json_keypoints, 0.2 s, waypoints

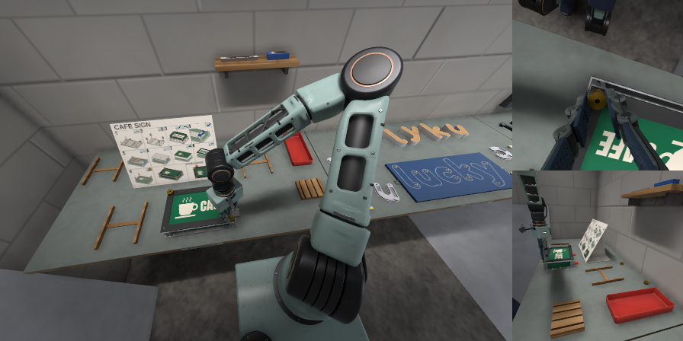R 287 177 88, -1 1 -100, -55 83 2, 25. Base. Head -8 50. Camera -4 123 690, 63 -9 -77, -15 -99 0
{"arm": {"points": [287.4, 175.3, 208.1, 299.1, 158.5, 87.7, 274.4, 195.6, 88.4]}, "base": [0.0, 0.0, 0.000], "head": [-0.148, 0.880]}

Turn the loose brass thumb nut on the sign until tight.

{"arm": {"points": [286.2, 176.4, 208.1, 289.7, 169.0, 87.9, 282.1, 187.5, 88.2]}, "base": [0.0, 0.1, 0.000]}
